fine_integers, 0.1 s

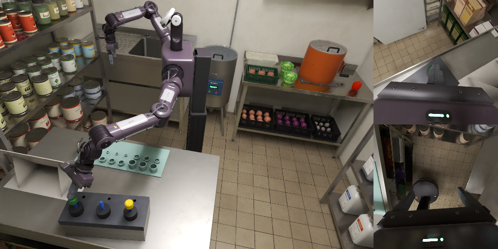R 485 -242 353, 0 0 -100, 0 -100 0, 110. L 483 806 246, 43 41 -81, 70 -72 1, 0. Base. Camera 101 1407 1109, -8 -77 -63, -100 5 6
48459,-24204,35290,31415,2,-41,11000,48286,80555,24591,-25806,-10554,-8459,0,0,0,0

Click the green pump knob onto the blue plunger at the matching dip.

48461,-23966,35385,31401,4,-43,11000,48245,80720,25390,-25934,-10555,-8253,33,-19,2,1
